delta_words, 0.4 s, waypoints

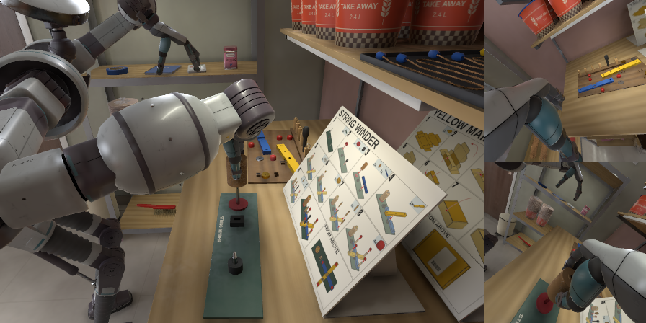R -27 364 670, -1 98 18, -6 -18 98, 46, tips 21 23 153, 30 90 154, 6 90 155. L -248 203 1147, 0 100 0, -91 0 -41, 119, tips 21 14 152, 30 -130 154, 6 -130 154. Camera 1406, -1 47 88, 100 2 0

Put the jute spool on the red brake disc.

R down 40 tipaway 0 close 15t501518497i500489498m500494499 L right 0
